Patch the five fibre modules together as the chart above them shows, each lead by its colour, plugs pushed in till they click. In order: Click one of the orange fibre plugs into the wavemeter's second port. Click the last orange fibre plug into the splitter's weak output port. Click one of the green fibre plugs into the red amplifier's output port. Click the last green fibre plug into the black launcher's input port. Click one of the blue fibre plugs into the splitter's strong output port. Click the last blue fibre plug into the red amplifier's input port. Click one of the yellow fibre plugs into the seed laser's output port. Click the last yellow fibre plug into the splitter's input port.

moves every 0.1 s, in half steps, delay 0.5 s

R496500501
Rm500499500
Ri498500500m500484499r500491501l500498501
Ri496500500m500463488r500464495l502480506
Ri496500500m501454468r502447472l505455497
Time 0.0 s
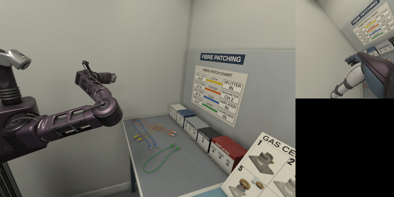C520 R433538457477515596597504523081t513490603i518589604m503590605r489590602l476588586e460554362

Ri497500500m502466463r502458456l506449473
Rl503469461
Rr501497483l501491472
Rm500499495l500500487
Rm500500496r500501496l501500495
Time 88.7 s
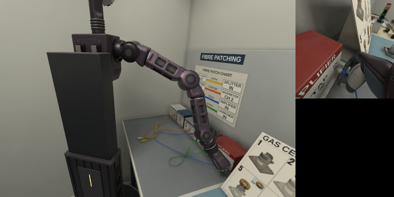C520 R589635376537588530537515408003t516526590i516545592m506537554r492535548l481535544e544535410

R508498509t504526482m500500499r500500499
R510496508t504526482i507475476r500501499l500500499
R508496509
Rm500501499
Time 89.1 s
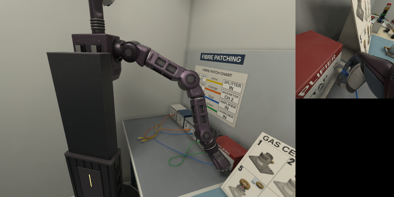C520 R589635376537588530537515408003t516526590i516545592m506537554r492535548l481535544e544535410

hold
hold
R508496511500508502500
R510496512498514502500
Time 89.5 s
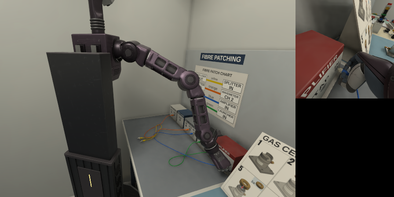C520 R590635377537588530537515408000t515528589i516545592m506537554r492536548l482535544e544536410

R515496513498512502500
R519496513
R514496510
hold
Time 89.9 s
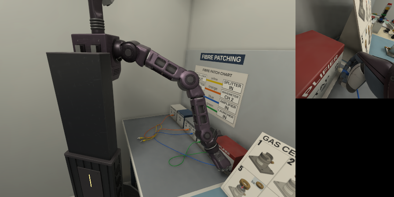C520 R590635377537588529536516408000t515529589i516546592m506538553r492536547l482535543e544536411

hold
R509496506
R505496505
R499496504
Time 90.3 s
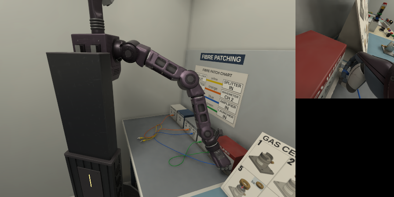C520 R591635378536589526529516406000t515530589i516546592m506538553r492536547l482535543e544536413

R496498503
R494498503t504524483i507473474
hold
hold
Rt503519488i506478482
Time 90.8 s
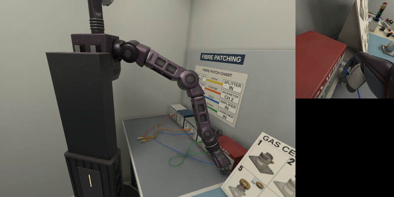C520 R591635378537589527530516406000t515530589i516546592m506538553r492536547l482535543e544536413

Rt501507497i502491495
R499498504t500499500i500501500
Rt500497500i500503500
Rt500495499i500504499
